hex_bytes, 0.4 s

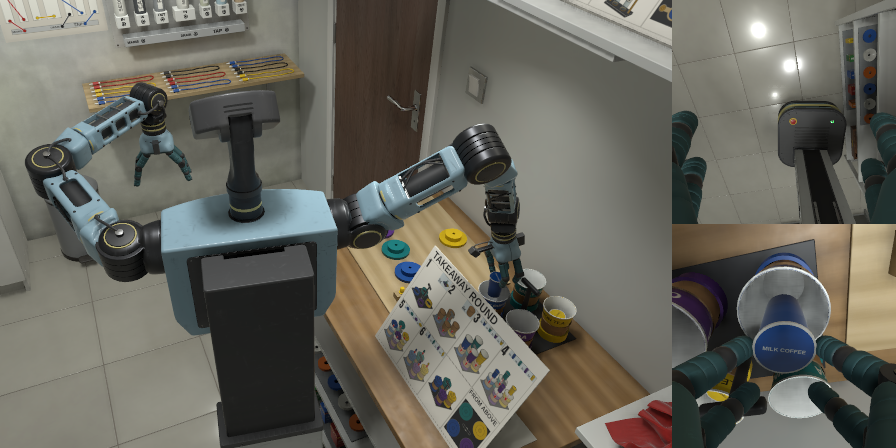R 456 1054 1169, 20 98 5, -24 0 97, 39, tips 19 -27 131, 19 28 131, -19 25 130, -19 -26 130. L -443 877 1345, 0 100 0, 97 0 23, 112, tips 19 66 131, 19 -66 131, -19 -66 131, -19 66 131. Base. Camera 1207, 1 61 79, 100 -2 0

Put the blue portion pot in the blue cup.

855800968800800800AE4800800800800800800800800800800800800802805800800800800000800800800800800800800800800800800800800800800
